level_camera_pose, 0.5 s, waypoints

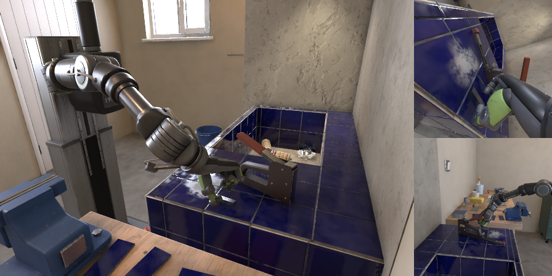R 37 348 509, 36 91 -22, 58 -3 81, 19, tips 18 27 97, 20 74 97, 6 50 71, -12 46 64, -26 44 58. Camera 364, -1 36 93, 100 3 0
R509587377536591478558497581019t500500500i500500500m500500500r500500500l500500500

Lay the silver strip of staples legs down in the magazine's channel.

R509591377536591478558497582012t500504500i500494500r500501500
